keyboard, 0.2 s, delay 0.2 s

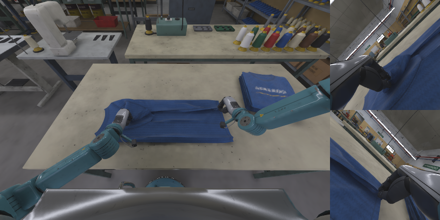R 315 498 379, 1 89 45, 0 -45 89, 0, tips 15 35 124, 21 47 124, 5 46 124. L -186 495 302, 0 89 45, 0 45 -89, 0, tips 13 -38 125, 22 -49 125, 3 -50 125. Base. Head 0 54. Camera 531, 0 81 58, 100 0 0

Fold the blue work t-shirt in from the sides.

R> z36 thumb -1 -10 1 index 0 10 -1 middle 0 7 0 L> z41 thumb 0 13 1 index 0 -11 -1 middle 1 -10 0
